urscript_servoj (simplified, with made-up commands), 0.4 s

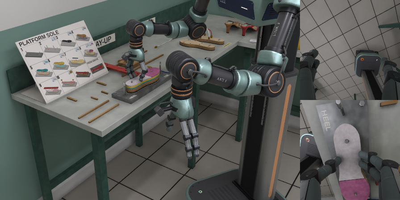R joints -4 23 108 23 -102 73, 395 -339 875, 1 -1 -100, 41 -91 1, 35, tips 0 -26 145, 12 25 146, -12 26 146. L joints 25 16 90 16 -115 90, 528 334 972, 0 0 -100, 0 -100 0, 126, tips 0 75 145, 12 -74 147, -12 -74 147. Torso joints 816. Base. Camera 969 1124 1584, -35 -81 -47, -91 41 -2
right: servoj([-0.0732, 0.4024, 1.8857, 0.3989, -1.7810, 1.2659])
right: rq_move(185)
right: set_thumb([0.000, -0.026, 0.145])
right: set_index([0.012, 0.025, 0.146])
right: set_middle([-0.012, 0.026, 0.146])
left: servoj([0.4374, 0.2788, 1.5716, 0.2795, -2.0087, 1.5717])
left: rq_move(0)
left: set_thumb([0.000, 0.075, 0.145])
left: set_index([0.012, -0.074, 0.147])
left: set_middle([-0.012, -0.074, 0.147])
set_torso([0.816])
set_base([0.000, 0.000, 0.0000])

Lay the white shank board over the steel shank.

right: rq_move(165)
right: set_thumb([0.000, -0.032, 0.145])
right: set_index([0.012, 0.031, 0.147])
right: set_middle([-0.012, 0.031, 0.146])
set_base([0.000, 0.000, 0.0002])
